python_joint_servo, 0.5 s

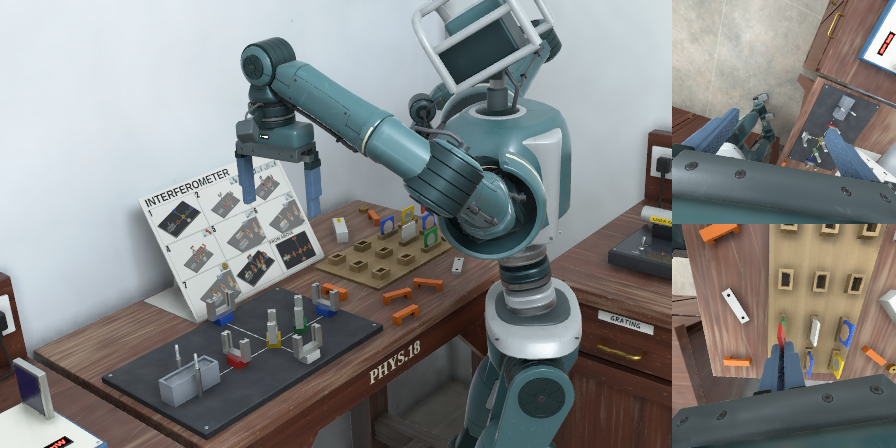R joints 50 127 -75 132 -85 61 -65, 185 -478 1015, 0 0 -100, 95 -32 0, 4. L joints 160 61 -127 94 -58 115 -89, 360 378 1329, 0 1 -100, 89 -46 0, 110. Torso joints 477. Base. Camera 90 1652 1824, 14 -91 -38, -99 -12 -7
right.servo_j([0.876, 2.220, -1.317, 2.304, -1.476, 1.070, -1.128])
right.gripper.move(0.004)
left.servo_j([2.792, 1.064, -2.217, 1.638, -1.020, 2.005, -1.546])
left.gripper.move(0.110)
torso.move(0.477)
base.move(0.000, 0.000, 0.000)

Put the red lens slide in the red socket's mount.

right.servo_j([0.846, 1.728, -1.021, 2.357, -1.615, 1.379, -0.846])
right.gripper.move(0.000)
left.servo_j([2.792, 1.066, -2.217, 1.639, -1.020, 2.004, -1.546])
